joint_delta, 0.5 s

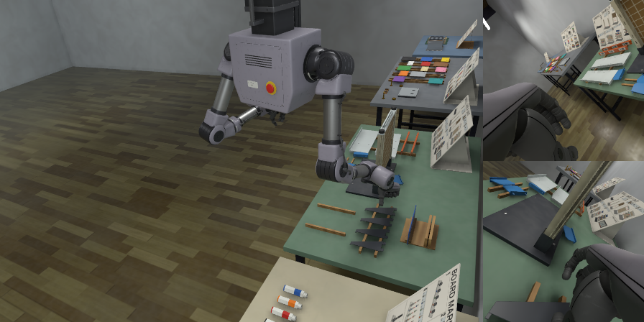R joints -18 7 86 19 -30 -16, 338 -303 52, 3 1 -100, 99 14 3, 29, tips 15 16 108, 24 77 110, 5 44 75, -11 40 66, -27 37 59. L joints -32 10 132 1 -49 1, 350 306 295, 26 10 -96, -96 12 -24, 25, tips 15 -27 124, 22 -67 125, 5 -66 125, -11 -40 66, -27 -38 59. Torso joints 642. Base. Camera -1024 -890 1095, 59 65 -49, 70 -71 -10

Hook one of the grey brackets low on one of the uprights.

R490485468501542479501t500500500i500500500m500500500r500500499l500500500 L499501500500501501501t500500500i500499500m500500500r500500500l500500500 B500500500
